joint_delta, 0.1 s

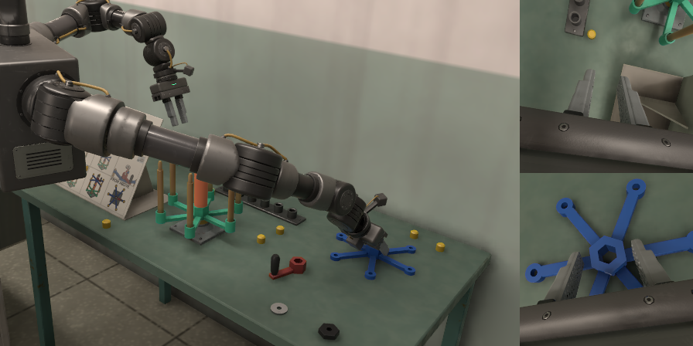R joints 74 40 -104 47 -19 6 -86, 777 -459 31, 69 13 -71, 19 -98 0, 60. L joints 104 36 -98 115 -62 7 -80, 511 131 227, 13 -39 -91, -95 -30 0, 29. Torso joints 717. Base. Camera -204 -1303 766, 53 75 -40, 83 -56 6

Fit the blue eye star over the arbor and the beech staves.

R495488499477503509498500 B500500500
